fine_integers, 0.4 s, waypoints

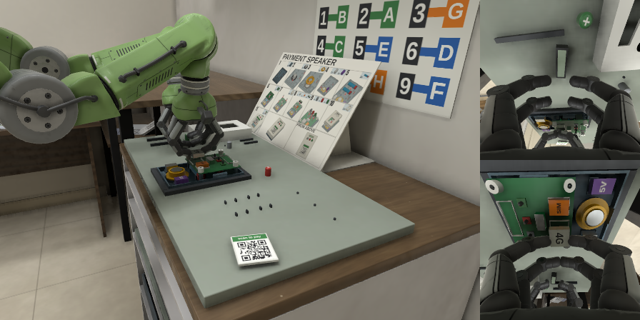R 456 -7 926, -1 20 -98, -100 -6 0, 22, tips 18 -19 131, 18 19 131, -18 6 130, -18 -6 130. L 467 131 910, -2 -25 -97, 100 -8 0, 24, tips 19 20 130, 18 -20 131, -18 -20 131, -18 20 131. Base. Camera 272 -703 1184, 37 85 -36, 92 -40 1
45568,-731,92559,-21825,20513,2165,2160,1845,-1894,13082,1842,1866,13077,-1842,607,13033,-1842,-620,13027,46656,13060,91026,21713,20047,-2785,2425,1858,2036,13042,1842,-1989,13081,-1842,-2001,13063,-1842,2015,13074,0,0,0

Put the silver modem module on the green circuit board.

45587,-759,91664,-21846,20450,2151,631,1844,-1526,12896,1842,1363,12881,-1842,270,12834,-1842,-282,12827,46634,13069,91028,21713,20046,-2783,2433,1858,2029,13042,1842,-1981,13076,-1842,-2017,13062,-1842,1957,13108,0,-13,1
